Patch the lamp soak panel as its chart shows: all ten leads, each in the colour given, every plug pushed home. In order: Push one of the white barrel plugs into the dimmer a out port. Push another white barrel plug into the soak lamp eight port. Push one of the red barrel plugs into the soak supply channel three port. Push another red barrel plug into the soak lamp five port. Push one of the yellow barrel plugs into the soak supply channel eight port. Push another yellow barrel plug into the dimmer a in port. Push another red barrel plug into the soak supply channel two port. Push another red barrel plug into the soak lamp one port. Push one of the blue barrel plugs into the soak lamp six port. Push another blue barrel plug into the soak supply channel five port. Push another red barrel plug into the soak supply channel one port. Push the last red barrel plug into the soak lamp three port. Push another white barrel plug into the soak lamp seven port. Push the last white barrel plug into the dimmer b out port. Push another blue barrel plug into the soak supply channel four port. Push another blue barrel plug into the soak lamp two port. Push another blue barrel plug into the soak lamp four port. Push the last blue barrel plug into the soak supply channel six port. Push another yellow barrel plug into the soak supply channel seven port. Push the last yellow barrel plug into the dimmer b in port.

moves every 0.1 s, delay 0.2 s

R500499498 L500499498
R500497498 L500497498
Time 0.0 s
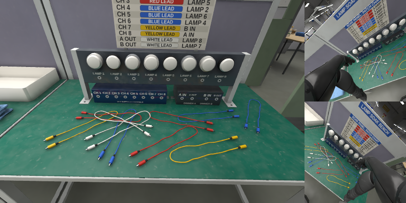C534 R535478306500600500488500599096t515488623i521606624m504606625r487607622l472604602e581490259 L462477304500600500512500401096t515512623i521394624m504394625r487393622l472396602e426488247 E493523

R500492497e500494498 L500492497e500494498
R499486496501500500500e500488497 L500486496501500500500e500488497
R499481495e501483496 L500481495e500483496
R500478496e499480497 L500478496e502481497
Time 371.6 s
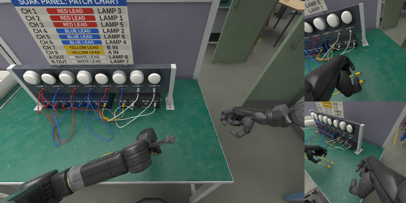C547 R569617317454586479469506595013t517527606i517567608m506544574r490540566l479539559e637557237 L505644317540591509524499403013t517473606i517433608m507456574r490460566l479461560e418623268 E500547

hold
hold
hold
L499509502
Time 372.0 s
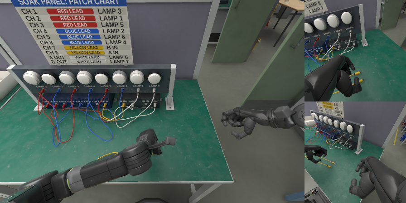C547 R569616317454586480469506595013t517527606i517567608m506544574r490540566l479539559e636556238 L505643317540591510523500403013t517473606i517433608m507456574r490460566l479461560e418623270 E500547

L499518501
L499528500
L499532500
L499533500e498503491
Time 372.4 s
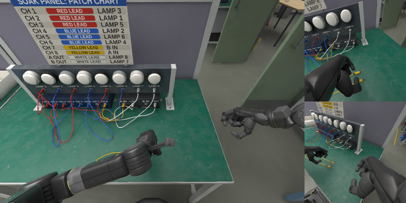C547 R569616317454586480469506595013t517527606i517567608m506544574r490540566l479539559e636556237 L505647316540591509523500403013t517473606i517433608m507456574r490460566l479461560e418624267 E500547

L499530500e499502494
L499525501
L499519500
L499510500
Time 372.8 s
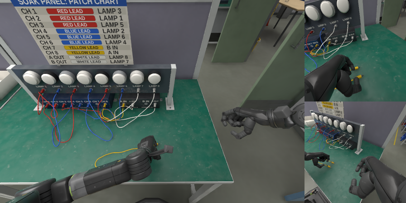C547 R569616317454586480469506595013t517527606i517567608m506544574r490540566l479539559e637556238 L505660317540591509523500403013t517473606i517433608m507456574r490460566l479461560e417625264 E500547

hold
hold
hold
L498508502500502500500
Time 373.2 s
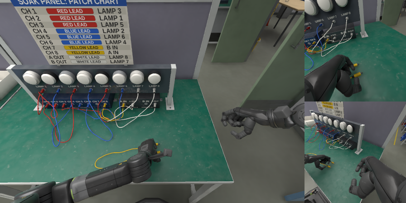C547 R569616317454586480469506595013t517527606i517567608m506544574r490540566l479539559e637556237 L505665317540591509523500403013t517473606i517433608m507456574r490460566l479461560e417626262 E500547

L497517503500504500500
L496520503500504500500
L497517502
L498513501500501500500
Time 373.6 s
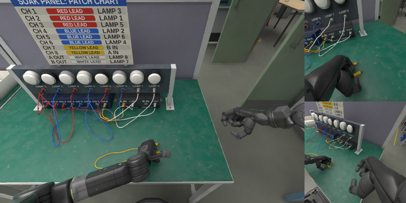C547 R569616317454586480469506595013t517527606i517567608m506544574r490540566l479539559e636556237 L505670318540591508520500402013t517473606i517433608m507456574r490460566l479461560e416626262 E500547

L499508500
L499504500
hold
hold
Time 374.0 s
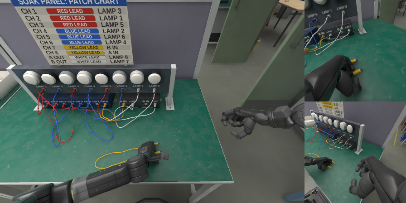C547 R569616317454586480469506595013t517527606i517567608m506544574r490540566l479539559e637556238 L505674318540591508518500402013t518473606i517434608m507456574r490460566l479461560e415626261 E500547

Lt500498501i500502501
Lt500495501i501505501
hold
Li500505500
Li500505500
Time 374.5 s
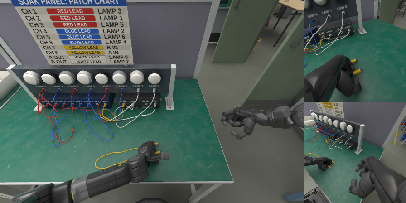C547 R569616317454586480469506595013t517527606i517567608m506544574r490540566l479539559e637556238 L505674318540591508518500402010t518471606i518436608m507456574r490460566l479461560e416626261 E500547

Lt499498500i500505500
Lt499498500i500505500
Lt499497500i500502500
Lt500494497i501506497m500500499r500500499l500500499
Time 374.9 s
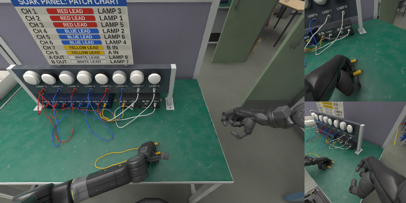C547 R569616317454586480469506595013t517527606i517567608m506544574r490540566l479539559e637556238 L505674318540591508518500402004t518468606i518442608m507456574r490460566l479461560e415626261 E500547

Lt501487493i503512492m500500497r500500497l500500497
L498501500t502481489i504517488l501500497e499498503
L498491500499499500500t502483490m500500497r500500497e498497505
L498479501498497500500t502482490i504518489m500500497r500500497l501499497e499497507
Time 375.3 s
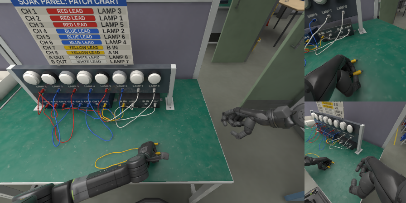C547 R569616317454586480469506595013t517527606i517567608m506544574r490540566l479539559e636556238 L504674318540591508519500402000t518465605i519444607m507456573r490460565l479461558e415626261 E500547

L497465504494492498500t501486493i503515492m500500497e504498509
L496458506489486497500t500490495i502511494m500500497r500500497l500500498e510498512
L494459508486482495500t501491496i502509495m500500497r500500497l500500498e515500512
L494466509485480494500t501489494i502511493m500500497l500500498e518501511
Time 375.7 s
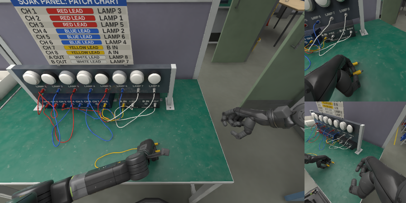C547 R569616317454586480469506595013t517527606i517567608m506544574r490540566l479539559e637556237 L504667319540591506524496403000t518465606i519444607m507456569r490460561l479460555e415625264 E500547

L493474509484478492500t502487493i502513492m500500497r500499497l500499498e519503508
L493479509485478491500t502485491i503515490m500500497
L492486509485478490500t502486492i503514491m500499498l500499499
L493490509486478490500t501490495i502510494m500499498r500499498l500499499
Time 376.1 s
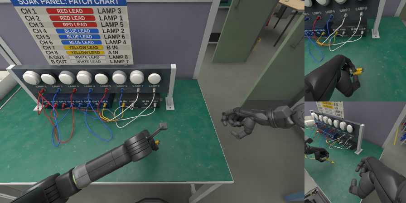C547 R569616317454586480469506595013t517527606i517567608m506544574r490540566l479539559e636556237 L502653322547588500547475416000t518465606i519444608m507456565r490460558l479460552e421625267 E500547

L493494508488478489500t501492496i502508495m500499499
L493497508489478488500r499499499l500499499e509504494
L492498509490478486500r499498500e500501498
L493497509491479486500e498500498
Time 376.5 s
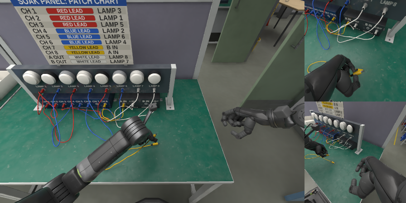C547 R569616317454586480469506595013t517527606i517567608m506544574r490540566l479539559e637556237 L500648325558581500563454437000t518465606i519444608m507455562r490459556l478459551e428627267 E500547

L492496509492479485500e501504493
L493495508493479484500t502491495i501510494e500504491
L494495509495478484500t502492496i501509495e496503492
L494494509496478484500e498504489
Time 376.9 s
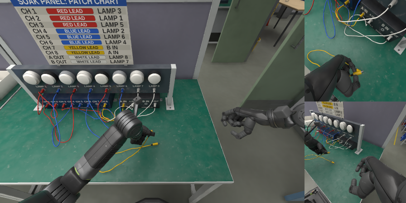C547 R569616317454586480469506595013t517527606i517567608m506544574r490540566l479539559e637556237 L498647329573567511567432469001t518465606i520444608m507455562r490457556l478458550e428628265 E500547

L493493509497478483500
L493492508498480484500
L496494505499487490500t501491495i500510494
L498498502500495496500t501492496i500509495
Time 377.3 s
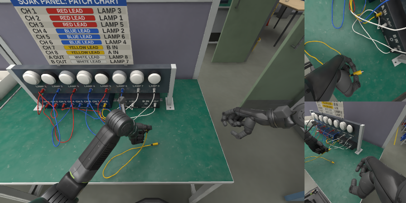C547 R569616317454586480469506595013t517527606i517567608m506544574r490540566l479539559e637556237 L496644334581550531555417494001t518465606i521444608m507455562r490457556l478458550e428630260 E500547

hold
hold
hold
hold
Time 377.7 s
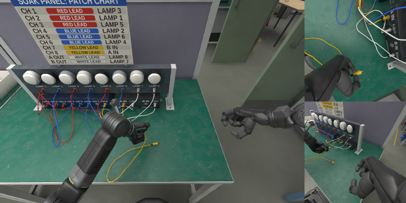C547 R569616317454586480469506595013t517527606i517567608m506544574r490540566l479539559e636556237 L495642336581543540547412500001t518465606i519444608m507455562r490457556l478458550e430632257 E500547

L500499499
hold
L500499499
hold
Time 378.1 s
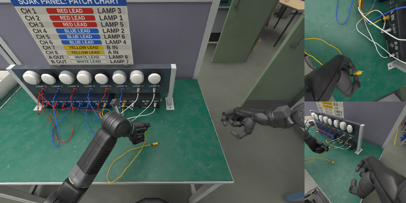C547 R569616317454586480469506595013t517527606i517567608m506544574r490540566l479539559e637556237 L495642335581543540547412500001t518465606i519444608m507455562r490457556l478458550e430632256 E500547

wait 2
B504500501
B515501502
B529503504
B536504505
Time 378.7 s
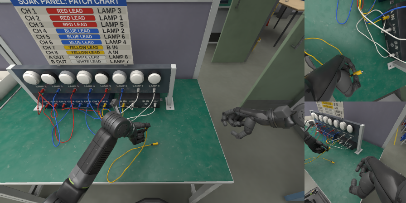C547 R569616317454586480469506595013t517527606i517567608m506544574r490540566l479539559e637556238 L495642335581543540547412500001t518465606i519444608m507455562r490457556l478458550e430632257 E500547

B532503505
B519502503
hold
hold
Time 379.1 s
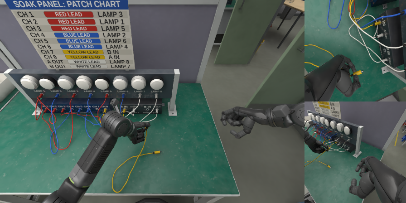C547 R569616317454586479469506595013t517527606i517567608m506544574r490540566l479539559e637556237 L495642335581543540547412500001t518465606i519444608m507455562r490457556l478458550e430631256 E500547

hold
hold
hold
hold
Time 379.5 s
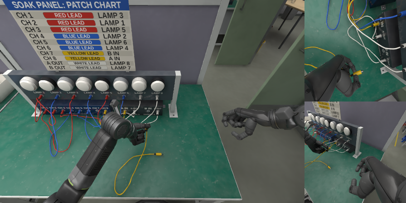C547 R569615316454587480469505595013t517527606i517567608m506544574r490540566l479539559e637556238 L495642335581543540547412499001t518465606i519444608m507455562r490457556l478458550e429632257 E500547

hold
hold
hold
hold
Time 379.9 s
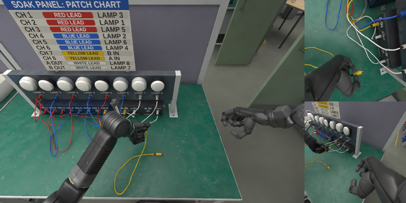C547 R569616316454586480469506595013t517527606i517567608m506544574r490540566l479539559e637556237 L495642335581543540547412500001t518465606i519444608m507455562r490457556l478458550e430632256 E500547

hold
hold
L499503505
L499507510
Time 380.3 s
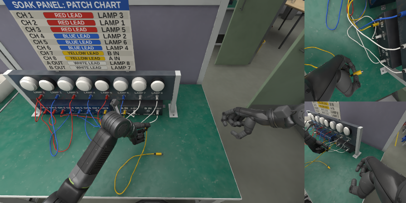C547 R569616317454586480469506595013t517527606i517567608m506544574r490540566l479539559e636556238 L495642335581543540547412500001t518465606i519444608m507455562r490457556l478458550e430632257 E500547

L500512515
L500516520
L500523529
L500528536t502491496
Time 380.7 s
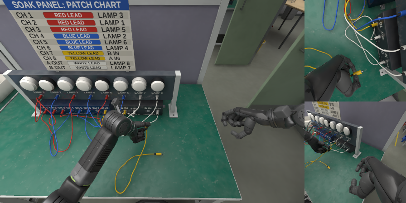C547 R569616317454586480469506595013t517527606i517567608m506544574r490540566l479539559e637556237 L495645339581543540547412500001t518465606i519444608m507455562r490457556l478458550e430631258 E500547

L501531538t503489494i502511493e502490524
L500529536t503487493i502513492e497488527
L498523529501500500500t502485492i503514491e499489522
L498516520t500482490i504517489
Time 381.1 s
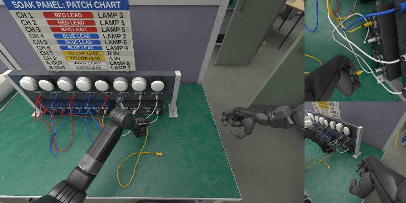C547 R569616317454586480469506595013t517527606i517567608m506544574r490540566l479539559e636556237 L496656352581543540547412500001t519465606i519444607m507455562r490457556l478458550e433629265 E500547

L499508510t500480488i504519487
L499503503t501480488
Lt501483491i503516490r500500499
Lt500488494i502512493m500499499
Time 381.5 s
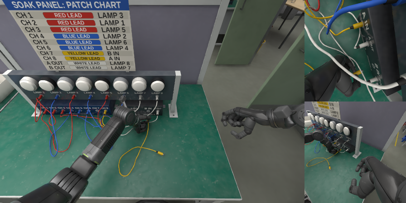C547 R569616317454586480469506595013t517527606i517567608m506544574r490540566l479539559e637556237 L496663361581543540547412499000t519465606i519444607m507455562r490457556l478458550e433626271 E500547

Lt500490496i502510495
Lt501490495
Lm500501501
hold
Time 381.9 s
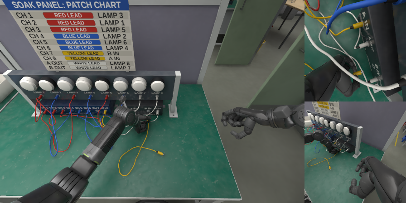C547 R569616317454586480469506595013t517527606i517567608m506544574r490540566l479539559e636556237 L496664361581543540547412499001t517465606i521445608m507454561r490457555l478458550e433626271 E500547

L498500505496500500500
L497502514490500500500
L498501518490500500500
L499500515494500500500
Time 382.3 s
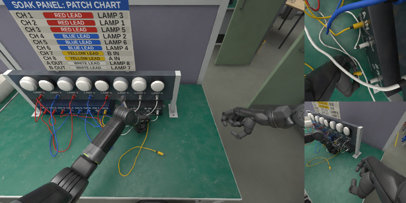C547 R569616317454586480469506595013t517527606i517567608m506544574r490540566l479539559e637556237 L496664362581544539547412501001t517466607i522445608m507455562r490457555l478458550e434625272 E500547

L499499510t502487493i499512493l500500501
L498499507t502489494i499510494
L499499503
hold
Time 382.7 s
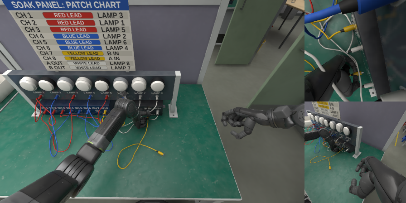C547 R569616317454586480469506595013t517527606i517567608m506544574r490540566l479539559e636556237 L495665367581547535547412509000t517466607i521445608m507455562r490457555l478458550e437621280 E500547

hold
hold
L499499502
L500500503
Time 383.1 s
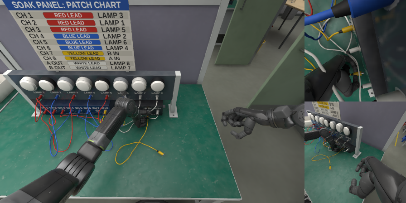C547 R569616317454586480469506595013t517527606i517567608m506544574r490540566l479539559e636556237 L495665368581547535547412509000t516466607i523445608m507455562r490457555l478458551e438620281 E500547

L500499504
L500499503
L499497503500499500500
L499496503501498500500
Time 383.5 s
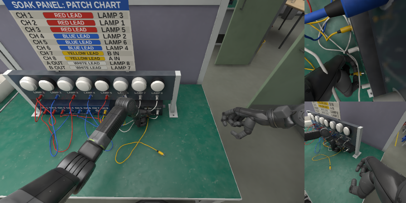C547 R569616317454586480469506595013t517527606i517567608m506544574r490540566l479539559e636556237 L496665369581547535547412509000t516465607i523445608m507455562r490457555l478458551e439619282 E500547

L498495503502497500500t503488494i498510494
L499495504502497500500t503486493i498512493
Lt504484491i499514491
L499498504501499500500t505482490i500516490
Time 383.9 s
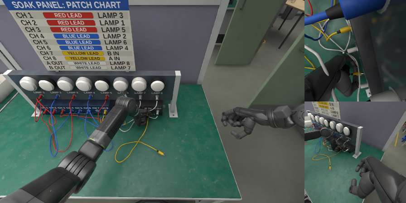C547 R569616317454586480469506595013t517527606i517567608m506544574r490540566l479539559e636556237 L496664370580547537547412509000t515465607i523445608m507455562r490457555l478458551e439620282 E500547

Lt506480488i503518487
Lt507479487i505520486
L499499502
L499499499
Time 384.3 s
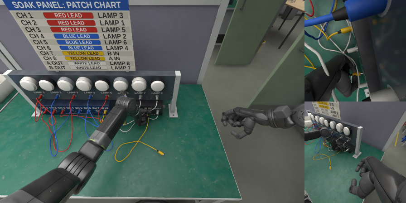C547 R569616317454586480469506595013t517527606i517567608m506544574r490540566l479539559e636556238 L495663371579546540547412509000t514465606i519445608m507455562r490457555l478458551e439620282 E500547

L499499496
L499500493
L500500491t504482490i504517489l501500500
L500499490t503486493i503513492m500499499l500500499
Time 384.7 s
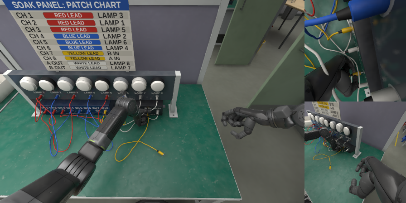C547 R569616317454586480469506595013t517527606i517567608m506544574r490540566l479539559e636556237 L495663370579546540547412509000t516465607i519445608m507455562r490457555l478458551e439620281 E500547

L499499490t502489494i502510494
L499500489505503500500
L500502487509505500500m500500501l501500500
L500501490507504500500
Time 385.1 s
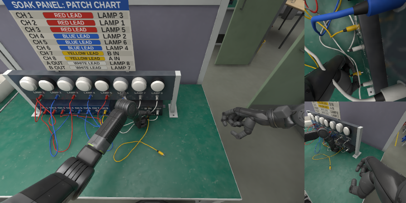C547 R569616317454586480469506595013t517527606i517567608m506544574r490540566l479539559e636556237 L496663367579546540547412509001t516466607i519445608m507454562r490457555l477458550e437622278 E500547

hold
hold
hold
L498500505495499500500
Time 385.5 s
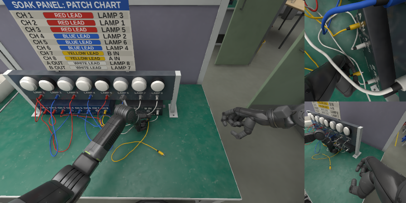C547 R569616317454586480469506595013t517527606i517567608m506544574r490540566l479539559e637556237 L496664363581543540547412499001t516466607i519445608m507454562r490457555l478458550e435625273 E500547

L497500509490497500500
L498499512492498500500t503488494i502511493r500500501l500500501
L499499510496499500500i502511494
L499499508
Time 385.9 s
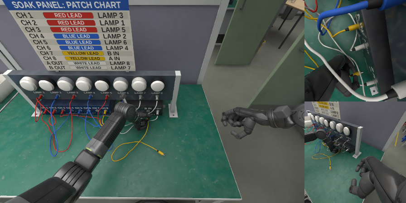C547 R569616317454586480469506595013t517527606i517567608m506544574r490540566l479539559e637556237 L495664365580546538547412506001t516466607i519445608m507454563r490457555l478458550e436623277 E500547

L499499506i499510494
hold
hold
hold
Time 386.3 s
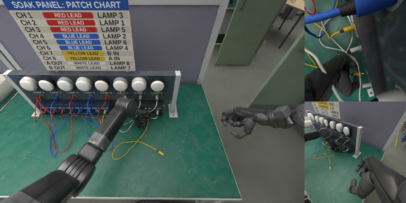C547 R569616317454586480469506595013t517527606i517567608m506544574r490540566l479539559e636556237 L495664369580547537547412510001t516466607i524446608m507454563r490457556l478458551e438621280 E500547

hold
L499503501
L499507503
L499506504
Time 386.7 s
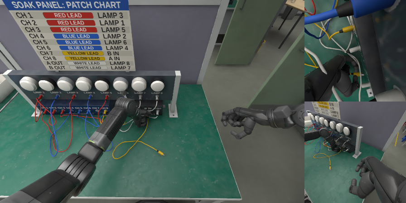C547 R569616317454586480469506595013t517527606i517567608m506544574r490540566l479539559e636556237 L495664369580547537547412510000t515466607i525447608m507454563r490457556l478458551e439621281 E500547

L499501503
L498495503
L498492502501499500500t504485492i496511493
L498492502t504483490i496512492
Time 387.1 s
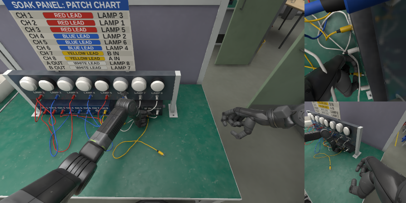C547 R569616317454586480469506595013t517527606i517567608m506544574r490540566l479539559e636556237 L495666370580547537547412510000t515466607i525447608m507454563r490457556l478458551e439620281 E500547

L499493502501498500500t505481489i498515490e497499502
L499495502t506480488i502518487
Lt506478486i503520485
hold
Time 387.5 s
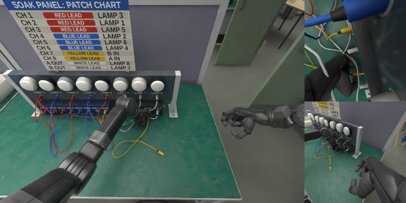C547 R569616317454586480469506595013t517527606i517567608m506544574r490540566l479539559e636556237 L495664371580547539547412509000t514465607i520445608m507454563r490457556l478458551e439620282 E500547

hold
L499499499
L499499496
L499499492
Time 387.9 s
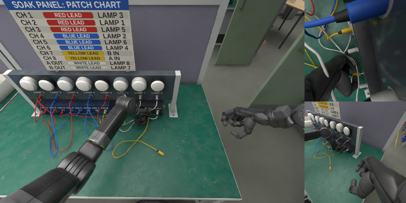C547 R569616317454586480469506595013t517527606i517567608m506544574r490540566l479539559e636556237 L495663371579547540547412510000t513465606i519445609m507454563r490457556l478458551e438620282 E500547

L500499491t506482489i504517488r500500499
L500500490t505486493i502513492m500500499l500500499
L500500490501501500500t505489495i502511494
L500500488505503500500l501500500
